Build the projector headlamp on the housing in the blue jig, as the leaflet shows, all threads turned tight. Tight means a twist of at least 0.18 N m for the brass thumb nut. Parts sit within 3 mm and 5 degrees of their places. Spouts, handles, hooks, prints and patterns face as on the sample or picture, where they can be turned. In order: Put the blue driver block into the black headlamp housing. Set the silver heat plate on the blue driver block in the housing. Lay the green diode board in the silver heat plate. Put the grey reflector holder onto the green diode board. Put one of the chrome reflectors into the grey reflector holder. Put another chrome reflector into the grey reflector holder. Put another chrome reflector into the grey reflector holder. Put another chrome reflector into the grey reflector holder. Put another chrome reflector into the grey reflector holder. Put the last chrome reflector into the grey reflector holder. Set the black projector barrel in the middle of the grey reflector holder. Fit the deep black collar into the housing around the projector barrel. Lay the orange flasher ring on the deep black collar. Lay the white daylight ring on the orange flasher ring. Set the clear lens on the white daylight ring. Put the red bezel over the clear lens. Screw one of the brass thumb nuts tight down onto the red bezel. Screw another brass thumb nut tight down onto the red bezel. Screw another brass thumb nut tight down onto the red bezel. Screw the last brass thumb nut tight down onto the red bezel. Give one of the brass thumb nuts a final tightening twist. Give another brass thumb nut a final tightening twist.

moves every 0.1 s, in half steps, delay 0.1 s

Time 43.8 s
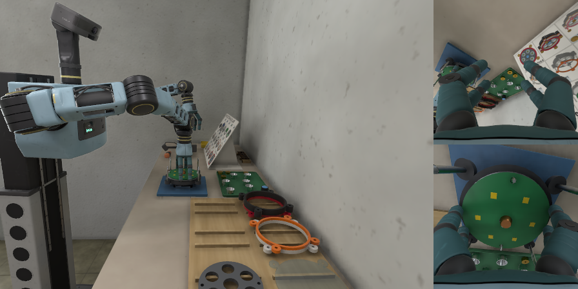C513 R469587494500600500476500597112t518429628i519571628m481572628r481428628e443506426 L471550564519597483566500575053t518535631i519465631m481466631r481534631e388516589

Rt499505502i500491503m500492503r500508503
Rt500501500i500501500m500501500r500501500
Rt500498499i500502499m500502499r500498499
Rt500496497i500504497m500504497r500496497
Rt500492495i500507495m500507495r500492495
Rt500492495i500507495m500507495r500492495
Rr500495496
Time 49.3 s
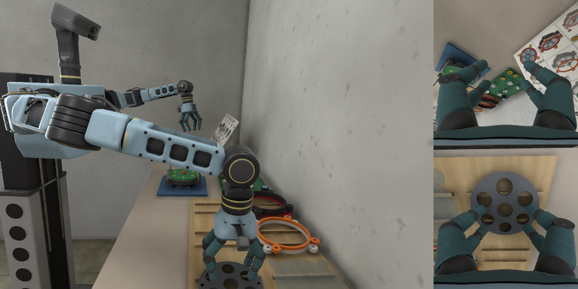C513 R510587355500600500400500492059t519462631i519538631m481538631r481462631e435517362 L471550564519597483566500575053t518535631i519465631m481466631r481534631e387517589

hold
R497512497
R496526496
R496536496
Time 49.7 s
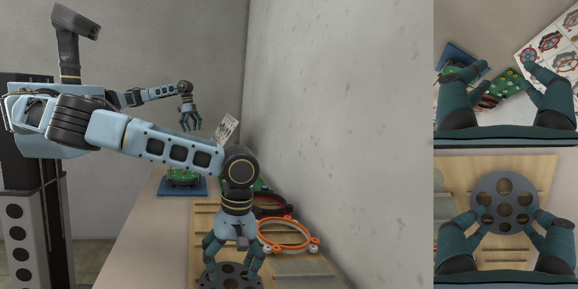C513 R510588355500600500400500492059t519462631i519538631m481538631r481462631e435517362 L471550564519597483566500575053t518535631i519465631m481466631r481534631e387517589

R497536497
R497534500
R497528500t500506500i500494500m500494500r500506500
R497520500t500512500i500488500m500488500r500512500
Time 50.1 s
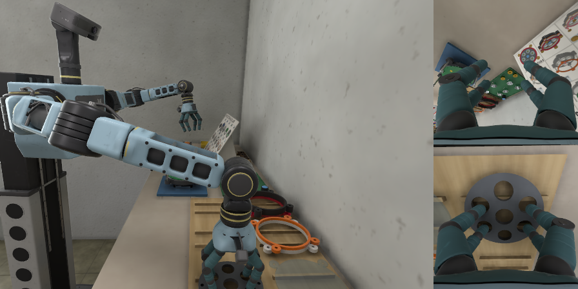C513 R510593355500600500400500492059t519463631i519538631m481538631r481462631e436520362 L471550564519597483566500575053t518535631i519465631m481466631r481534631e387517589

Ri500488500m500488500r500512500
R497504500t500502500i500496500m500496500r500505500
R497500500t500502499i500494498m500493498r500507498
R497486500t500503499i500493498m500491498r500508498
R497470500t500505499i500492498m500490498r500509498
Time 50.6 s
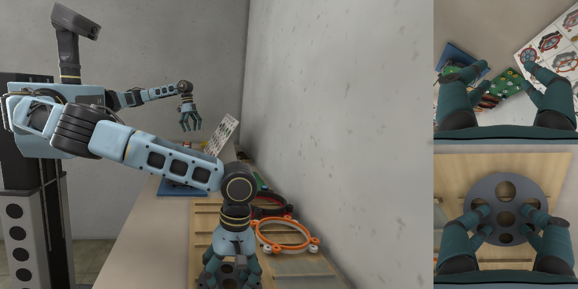C513 R510595355500600500400500492043t519470631i519530631m481530631r481470631e436521363 L471550564519597483566500575053t518535631i519465631m481466631r481534631e388517589

R497450503t500503499i500494499m500493499r500507499
R493438513t500506499i500493499m500493499r500507499
R484434544t500506499i500492499m500493499r500507499e483452483
R475440575t500501501i500502501m500503501r500498501
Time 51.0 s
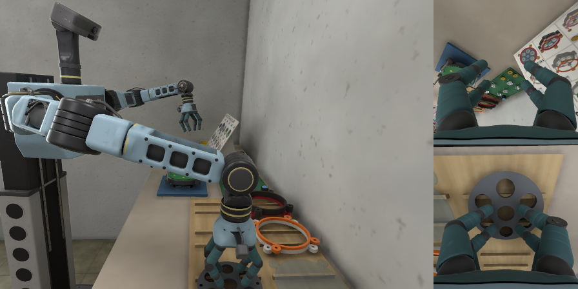C513 R510589355500600500400500492032t519474630i519523630m481522630r481477630e435518361 L471550564519597483566500575053t518535631i519465631m481466631r481534631e387517589

R476458570t500498502i500504502m500505502r500496502
R482476545
hold
hold
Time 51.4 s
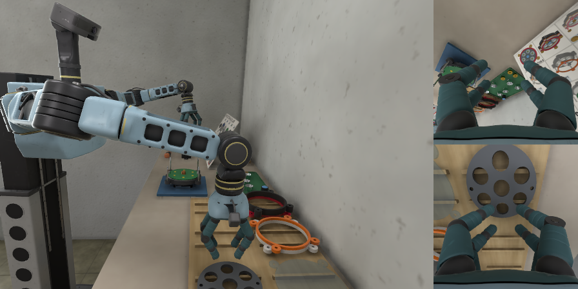C513 R507581365500600500400500492032t519475631i519524631m481524631r481476631e432511358 L471550564519597483566500575053t518535631i519465631m481466631r481534631e388517589

hold
hold
R499504487t500492500i500508500m500508500r500492500
R503512475t500487500i500514500m500513500r500486500
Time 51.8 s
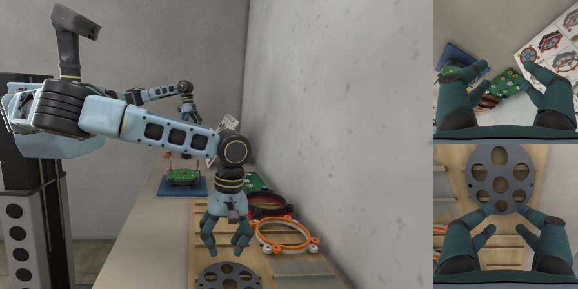C513 R507581366500600500400500492033t519475631i519525631m481525631r481475631e432511358 L471550564519597483566500575053t518535631i519465631m481466631r481534631e388517589

R506520458
R509526446
R509526446
R508520456r500499500
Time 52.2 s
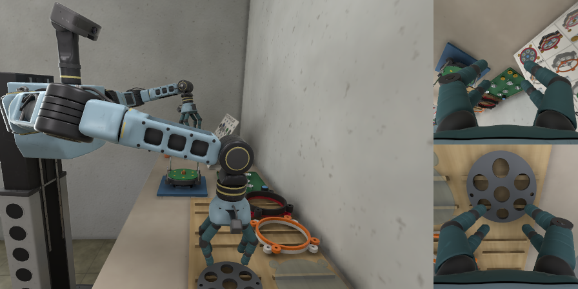C513 R508584359500600500400500492058t519462631i519537631m481537631r481463631e433514360 L471550564519597483566500575053t518535631i519465631m481466631r481534631e388517589

R503512472
hold
hold
hold
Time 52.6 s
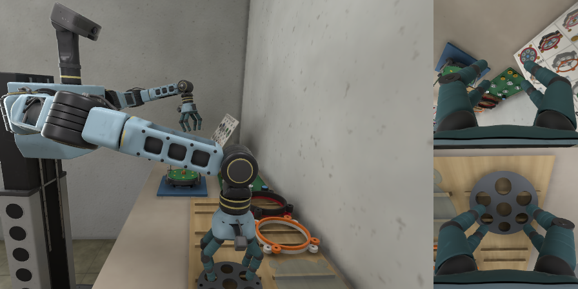C513 R509586355500600500400500492060t519462631i519538631m481538631r481462631e434516361 L471550564519597483566500575053t518535631i519465631m481466631r481534631e387517589

hold
R499512499
R499526499
R499536499500498500500
R497536500
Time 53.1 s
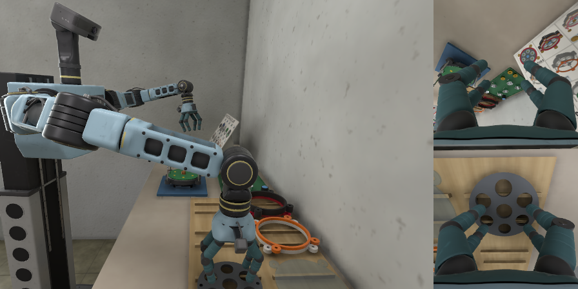C513 R509589355500600500400500492060t519462631i519538631m481538631r481462631e435518361 L471550564519597483566500575053t518535631i519465631m481466631r481534631e388517589

R497534500
R497530500t500506500i500494500m500494500r500506500
R497520500t500512500i500488500m500488500r500512500
Rt500512500i500488500m500488500r500512500
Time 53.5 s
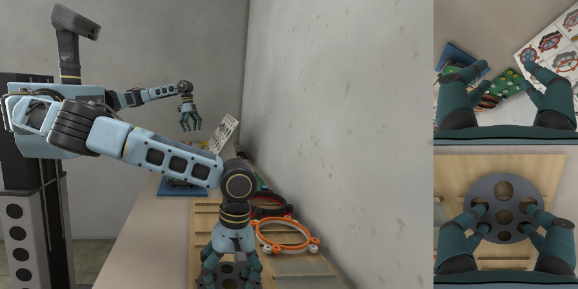C513 R509594355500600500400500492058t519463631i519537631m481537631r481463631e435520362 L471550564519597483566500575053t518535631i519465631m481466631r481534631e388517589

Rt500501499i500497499m500497499r500503499
Rt500502498i500495498m500493498r500507498
R496502499t500506498i500488497m500486497r500513497
R497498500t500509498i500487497m500485497r500515497
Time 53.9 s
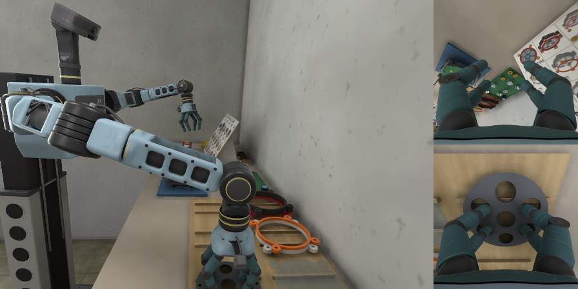C513 R509595355500600500400500492043t519470630i519530631m481531631r481469631e436520362 L471550564519597483566500575053t518535631i519465631m481466631r481534631e388517589

R497486500r500514497
R497470500t500507499
R496450501t500503500i500494499m500493499r500507499
R494436511t500504500i500494499m500494499r500506499
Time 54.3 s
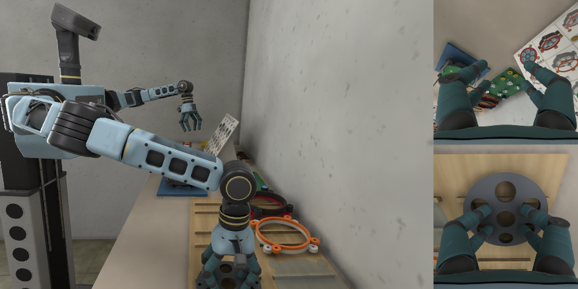C513 R509594355500600500400500492040t519472630i519528630m481528631r481472630e435520362 L471550564519597483566500575053t518535631i519465631m481466631r481534631e388517589

R485434542t500505500i500494500m500495500r500505500
R476438576t500498501i500503502m500503502r500497502
R476458570t500499501m500504502r500496502
R484476546500500500500
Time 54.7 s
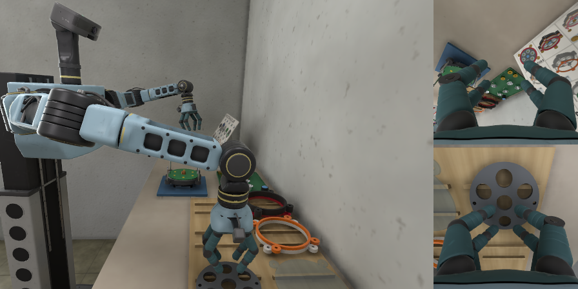C513 R508583362500600500400500492028t519476630i519521630m481521630r481479630e432512358 L471550564519597483566500575053t518535631i519465631m481466631r481534631e388517589

hold
hold
hold
hold
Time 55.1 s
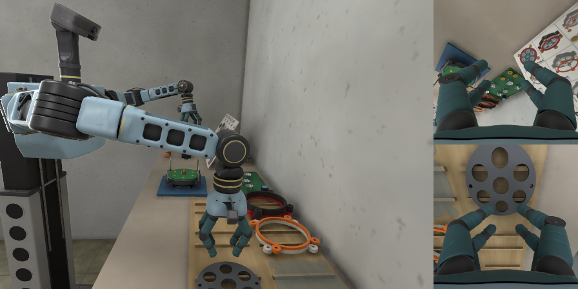C513 R506581366500600500400500492033t519475631i519525631m481524631r481475631e431511357 L471550564519597483566500575053t518535631i519465631m481466631r481534631e388517589

R500508483t500492500i500508500m500508500r500492500
R505518468t500487500i500513500m500514500r500487500
R508530451
R509538444i500508500
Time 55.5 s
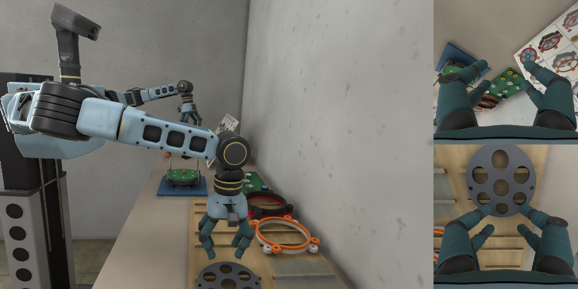C513 R507582364500600500400500492045t519469631i519530631m481530632r481470631e431512358 L471550564519597483566500575053t518535631i519465631m481466631r481534631e388517589

R506544449
R505548462
R502544479r500499500
R500538489
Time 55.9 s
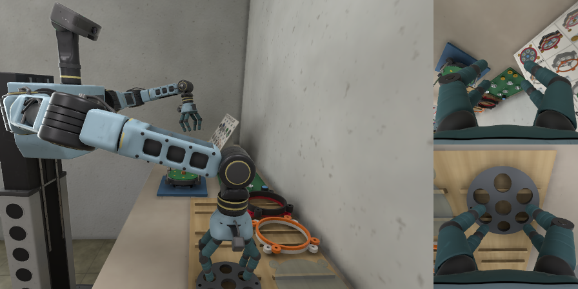C513 R509590355500600500400500492059t519462631i519537631m481538631r481463631e434518360 L471550564519597483566500575053t518535631i519465631m481466631r481534631e388517589

R499532496
R499528499
R499518499
hold
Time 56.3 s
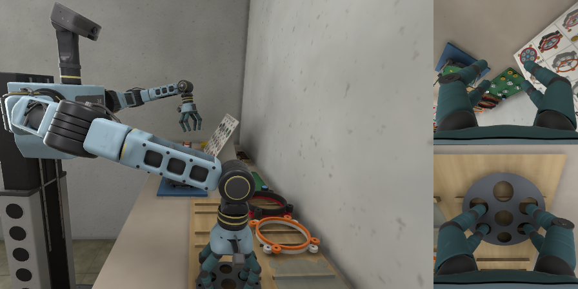C513 R509595355500600500400500492059t519462631i519538631m481538631r481463631e435521361 L471550564519597483566500575053t518535631i519465631m481466631r481534631e387517589

hold
R497500500t500506500i500494500m500494500r500506500
Rt500512500i500488500m500488500r500512500
Rt500512500
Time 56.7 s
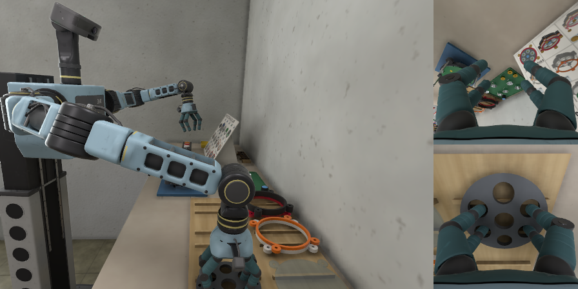C513 R509596355500600500400500492058t519463631i519537631m481537631r481463631e435521362 L471550564519597483566500575053t518535631i519465631m481466631r481534631e388517589

Rt500503499i500495499m500495499r500506499
Rt500505498i500490497m500489497r500510497
Rt500510497i500482495m500481495r500518495
Rt500512497i500481495m500480495r500519495
hold
Rm500482495
hold
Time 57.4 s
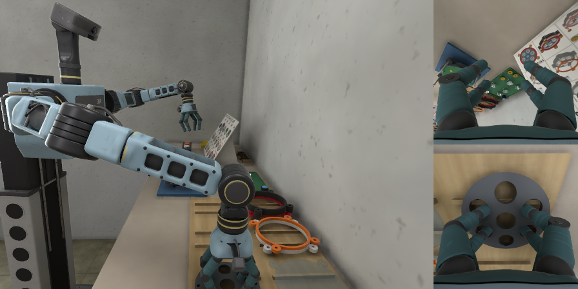C513 R509596355500600500400500492042t519471630i519529631m481530631r481470631e435521361 L471550564519597483566500575053t518535631i519465631m481466631r481534631e388517589

hold
R497484500
R497468500
R496452501
R494444508
R488436534
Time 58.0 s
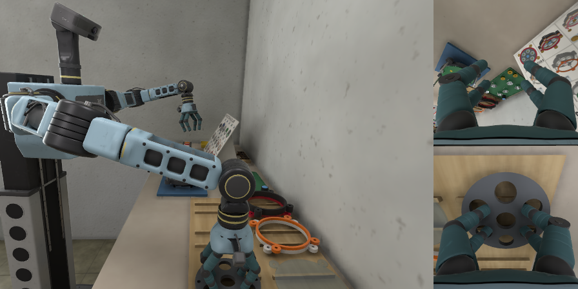C513 R509593355500600500400500492042t519471630i519529631m481530631r481470631e434519361 L471550564519597483566500575053t518535631i519465631m481466631r481534631e388517589

R479432565
R469440603
R460452631
R455462649e494462500
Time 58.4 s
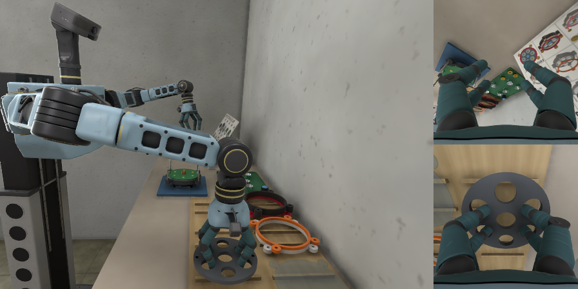C513 R506582365500600499400500492042t519471630i519529631m481530631r481470631e430511356 L471550564519597483566500575053t518535631i519465631m481466631r481534631e388517589

R452468655e500464508
R452470658
R452470658
R451470659
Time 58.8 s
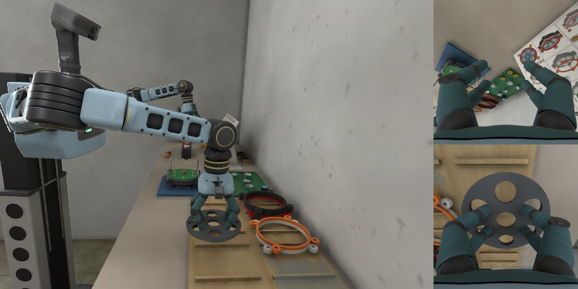C513 R499577389501600499400501492042t519471630i519529631m481530631r481470631e431506358 L471550564519597483566500575053t518535631i519465631m481466631r481534631e388517589

R451470659
R451472659
R454470659e537472567
R454470659e538472577
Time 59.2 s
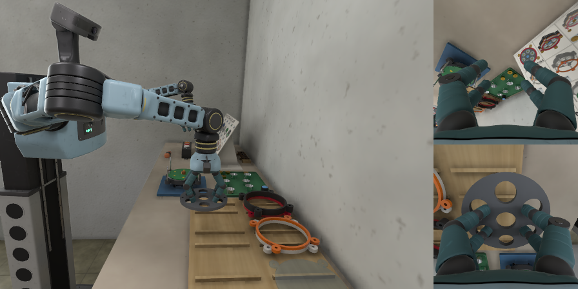C513 R492572414501600499400500492042t519471630i519529631m481530631r481470631e436502366 L471550564519597483566500575053t518535631i519465631m481466631r481534631e388517589

R454470659e538474585
R451474659e537480592
R451478659e534484601
R451484659e531490609
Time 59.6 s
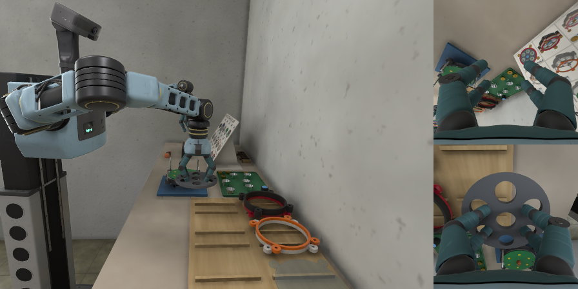C513 R485568440500600499400500492042t519471630i519529631m481530631r481470631e442498380 L471550564519597483566500575053t518535631i519465631m481466631r481534631e388517589

R451490659503500500500e527496616
R451494659e521500622
R451498659
R452500658
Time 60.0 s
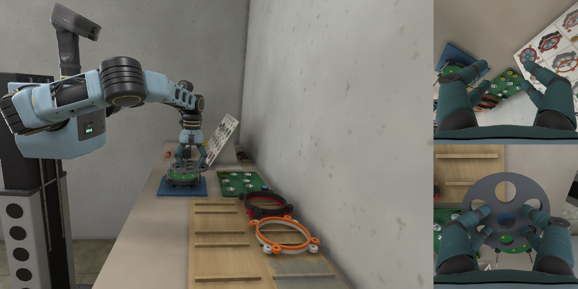C513 R478566462500600499400500492042t519471630i519529631m481530631r481470631e445497394 L471551564519597483566500575053t518535631i519465631m481466631r481534631e388517589

R454508653
R461534630
R469562597
R481576558
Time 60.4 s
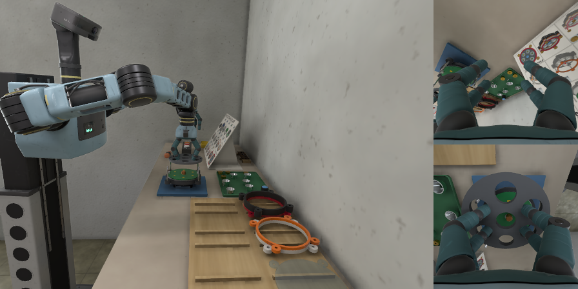C513 R471568486500600499400500492042t519471630i519529631m481530631r481470631e445500415 L471551564519597483566500575053t518535631i519465631m481466631r481534631e388517589

R490572527
R494550508
hold
hold
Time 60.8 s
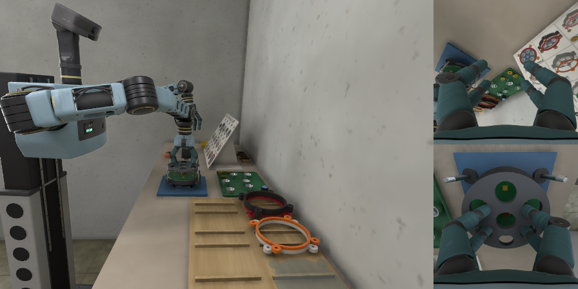C513 R469580493500600500400500492042t519471630i519529631m481530631r481470631e444506423 L471550564519597483566500575053t518535631i519465631m481466631r481534631e388516589

hold
hold
hold
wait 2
R499498496
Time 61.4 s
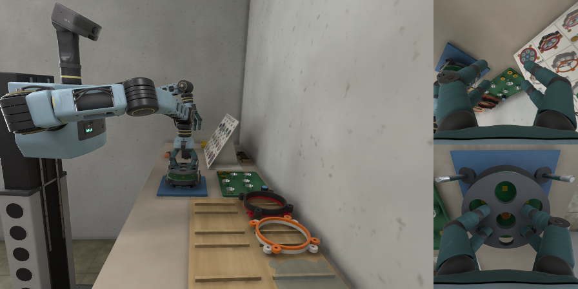C513 R469580494500600500400500492042t519471630i519529631m481530631r481471631e445507423 L471550564519597483566500575053t518535631i519465631m481466631r481534631e388517589

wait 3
R497502497501502501500
R497508497
R497512497
R497516497
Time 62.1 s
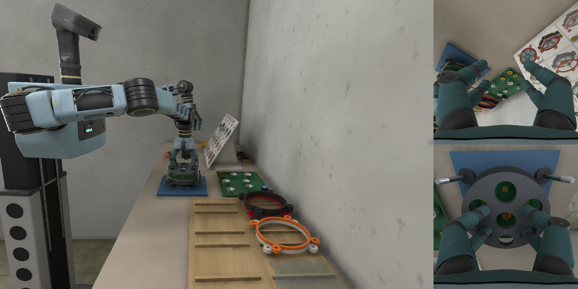C513 R469581493500600501400500492042t519471630i519529631m481530631r481471631e445507422 L471550564519597483566500575053t518535631i519465631m481466631r481534631e388517589

R497518497
R497520497
hold
hold
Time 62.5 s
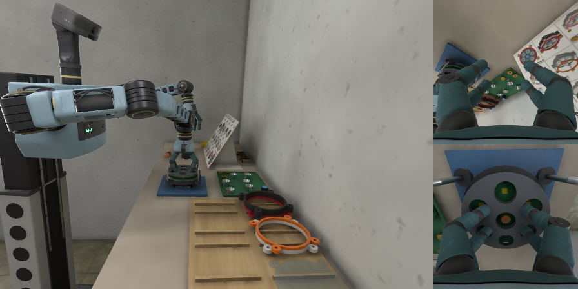C513 R469584493500600501400500493042t519471630i519529631m481530631r481470631e445509423 L471550564519597483566500575053t518535631i519465631m481466631r481534631e388516589

hold
hold
R497500497t500508499i500487497m500486497r500514497 Lt500496500i500504500m500503500r500497500
Rt500503499i500496499m500495499r500505499 Li500506500m500505500r500495500
Rt500499500i500501500m500501500r500499500 Li500504500m500503500r500497500
